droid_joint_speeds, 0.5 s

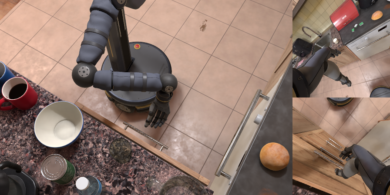R joints 24 77 -37 108 54 -96 -57, 372 -550 933, -11 -88 -47, 6 46 -88, 42, tips 15 18 124, 21 75 125, 4 76 126, -12 76 122, -28 77 109. L joints 131 10 -82 93 -85 98 -97, 438 -53 1332, 0 0 -100, -100 0 0, 96, tips 15 12 123, 21 -106 124, 4 -106 125, -13 -107 122, -28 -104 102. Torso joints 738. Camera 563 -901 2063, -20 37 -91, 91 42 -3

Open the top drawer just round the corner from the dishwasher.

[-0.05, 0.03, -0.01, -0.10, 0.00, 0.13, -0.07, 0.65, 0.000, 0.009, 0.000, 0.000, -0.008, 0.000, 0.000, -0.012, -0.002, 0.000, -0.010, 0.000, 0.000, -0.010, 0.000, 0.00, 0.00, 0.00, 0.00, 0.00, 0.00, 0.00, 0.00, 0.000, 0.000, 0.000, 0.000, 0.000, 0.000, 0.000, 0.000, 0.000, 0.000, 0.000, 0.000, 0.000, 0.000, 0.000, 0.000]
